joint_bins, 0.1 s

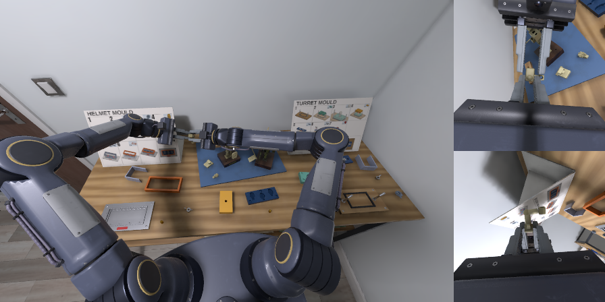R joints 29 68 62 100 64 -11 -1, 586 64 213, 51 79 -34, -77 24 -60, 26. L joints 21 47 25 80 23 48 37, 600 90 206, 20 -80 -57, -77 23 -59, 15. Torso joints 535. Base. Camera 49 -12 743, 62 -10 -78, -15 -99 0

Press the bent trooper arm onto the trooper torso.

128 127 128 128 128 128 128 63 128 128 128 128 128 128 128 0 128 128 128 128
